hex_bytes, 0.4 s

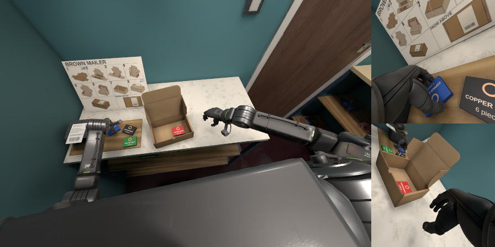R 121 543 328, -10 99 10, -69 -14 71, 33, tips 13 17 104, 18 62 105, 4 62 105, -10 62 102, -24 64 92. L -427 647 344, 0 100 0, 61 0 -79, 49, tips 13 -8 105, 17 -71 105, 3 -70 105, -11 -70 103, -23 -67 92. Base. Camera 669, 0 86 50, 100 0 0

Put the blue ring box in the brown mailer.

80080080080080080098D80080080080080080080080080080080080080080080080582044093980B81A911800800800800800800800800800800800800800800800800800800
